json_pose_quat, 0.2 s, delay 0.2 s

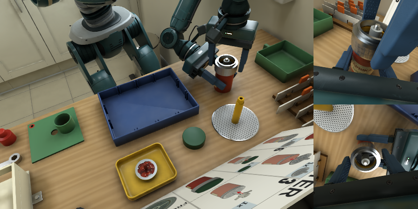R 555 50 91, 1 1 -100, -92 -39 -1, 70. L 565 51 38, 94 14 -30, 14 -99 -1, 50. Camera 833 -381 496, -55 37 -75, 64 76 -10
{"right": {"position": [0.555, 0.050, 0.091], "rotation": [0.007, -0.835, 0.551, -0.001], "gripper": 0.070}, "left": {"position": [0.565, 0.051, 0.038], "rotation": [0.045, -0.806, -0.056, -0.588], "gripper": 0.050}}

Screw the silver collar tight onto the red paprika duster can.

{"right": {"position": [0.555, 0.049, 0.090], "rotation": [0.004, -0.990, 0.140, -0.005]}, "left": {"rotation": [0.045, -0.805, -0.056, -0.589], "gripper": 0.038}}
